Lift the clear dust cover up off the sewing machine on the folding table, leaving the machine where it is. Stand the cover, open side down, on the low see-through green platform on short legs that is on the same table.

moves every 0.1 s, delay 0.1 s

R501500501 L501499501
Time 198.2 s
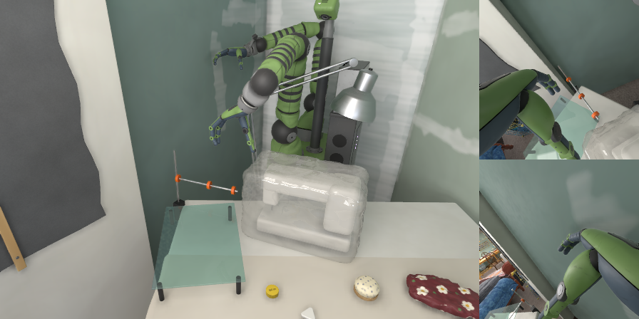C528 R488580653471546416404482523118t515472641i523610644m506610644e620545713 L497612482500600500588500452118t515527641i523390644m506390644e554544552

R501498501 L501498501
R501494501e500495500 L500494501e500495500
R500489500e500490500 L500489500e500490500
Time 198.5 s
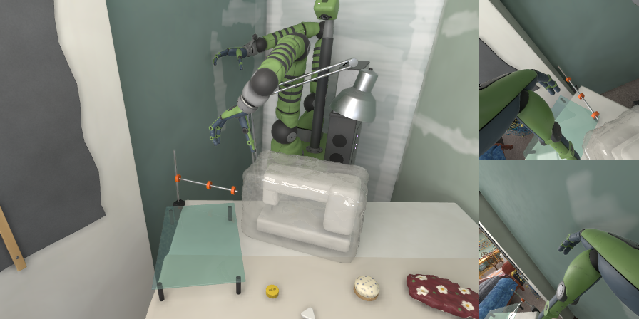C528 R488580653471546416404482523118t515472641i523610644m506610644e620545713 L497612482500600500588500452118t515527641i523390644m506390644e554544552

R500483500e499483500 L500483500e500483500
R501479500e500478500 L501478500e500479500
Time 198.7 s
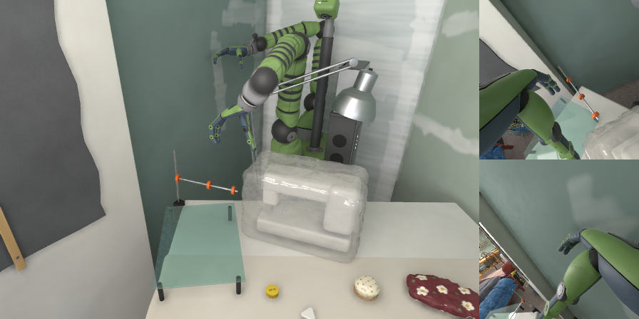C528 R488578653471546416404482523118t515472641i523610644m506610644e620544713 L497611482500600500588500452118t515527641i523390644m506390644e554543552

R501473501e501475500 L501473501e500475500
R501469501e501474500 L501468501e501474501
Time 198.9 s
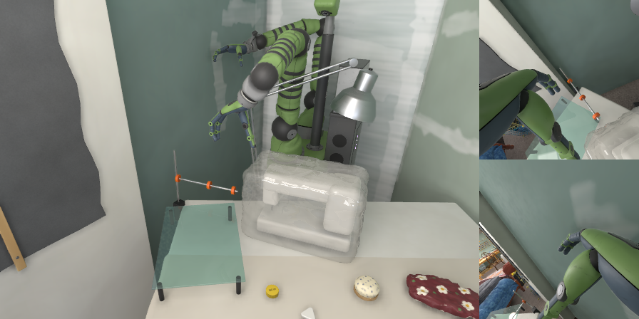C528 R488574653471546416404482523118t515472641i523610644m506610644e620541713 L497607482500600500588500452118t515527641i523390644m506390644e554540552

R501468501e501474500 L501468501e501474501
R501471501e500474500 L500471501e500474500
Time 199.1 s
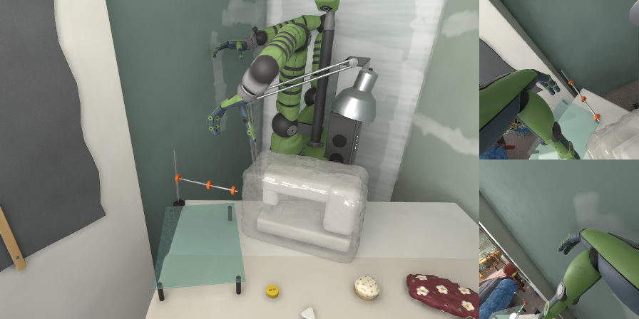C528 R488569653471546416404482523118t515472641i523610644m506610644e620536713 L497602482500600500588500452118t515527641i523390644m506390644e554535552

R501474501e500474500 L500474501e500474500
R500475501e500474500 L501474500e500474500
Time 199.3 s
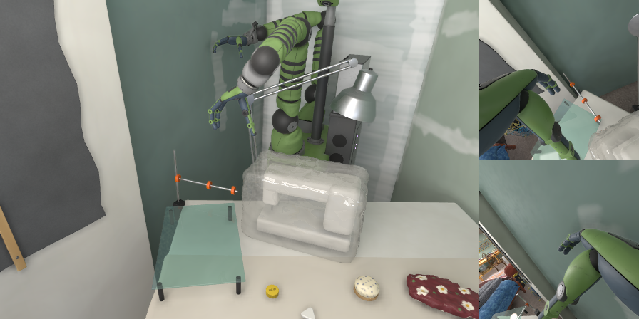C528 R488564653471546416404482523118t515472641i523610644m506610644e621531713 L497597482500600500588500452118t515527641i523390644m506390644e555530552

R500474500e500474500 L501473500e500474500
R501473500e500474500 L501472500e500474500
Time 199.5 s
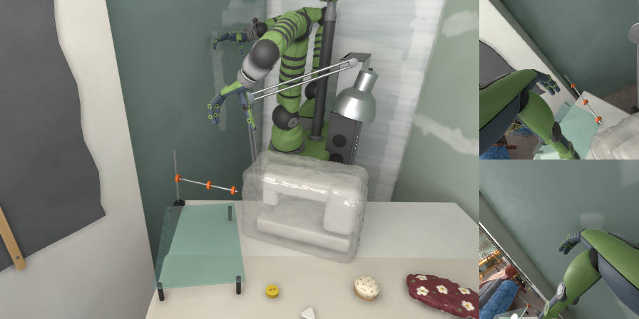C528 R488559653471546416404482523118t515472641i523610644m506610644e621527713 L497592482500600500588500452118t515527641i523390644m506390644e555526552

R501474501e500474500 L500474501e500474500
R501473501e500474500 L501474501e500474500
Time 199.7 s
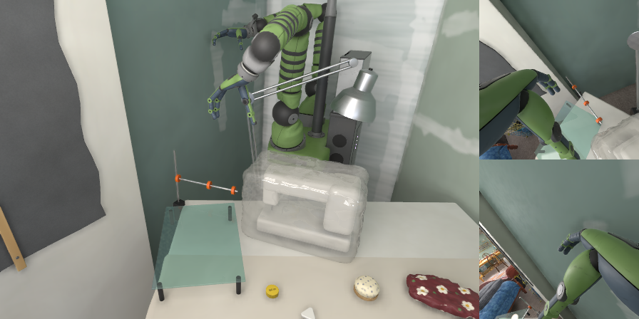C528 R488555653471546416404482523118t515472641i523610644m506610644e620522713 L497587482500600500588500452118t515527641i523390644m506390644e554521552

R501475501e500474500 L501475501e500474500
R501474501e500474500 L501473501e500474500
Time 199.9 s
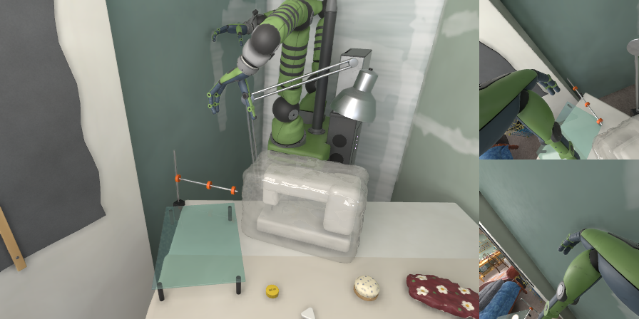C528 R488550653471546416404482523118t515472641i523610644m506610644e621518713 L497583482500600500588500452118t515527641i523390644m506390644e555517552

R501474501e500474500 L500473501e500474500
R500472501e500474500 L500472501e500474500
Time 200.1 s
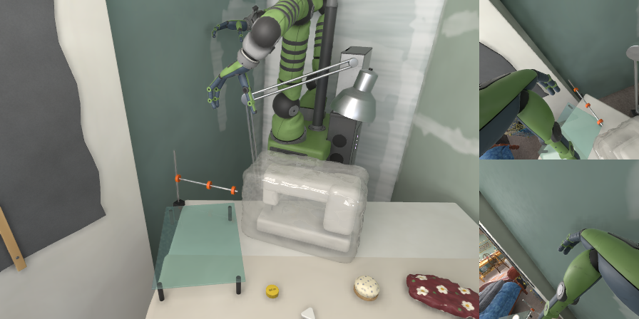C528 R488546653471547416404482523118t515472641i523610644m506610644e621513713 L497578482500600500588500452118t515527641i523390644m506390644e554512552

R500474501e500474500 L501474500e500474500
R501474501e500474500 L501473500e500474500
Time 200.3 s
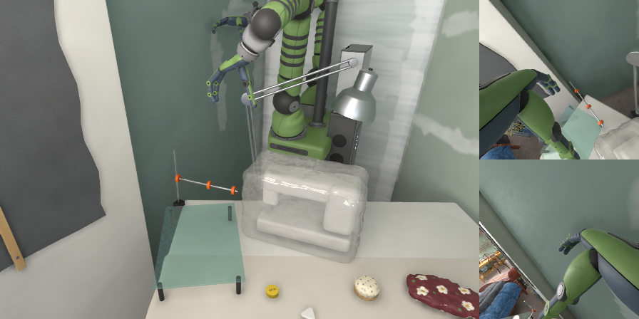C528 R488541653471546416404482523118t515472641i523610644m506610644e621508713 L497574482500600500588500452118t515527641i523390644m506390644e555507552

R501475501e500474500 L501474501e500474500
R501473500e500474500 L501473501e500474500
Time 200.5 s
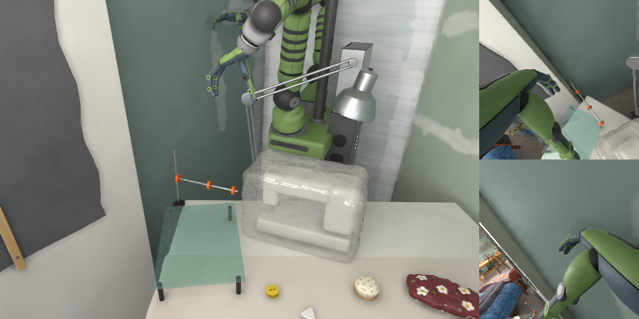C528 R488536653471547416404482523118t515472641i523610644m506610644e620504713 L497569482500600500588500452118t515527641i523390644m506390644e555503552

R501474500e500474500 L501474501e500474500
R501474501e500474500 L501474500e500474500
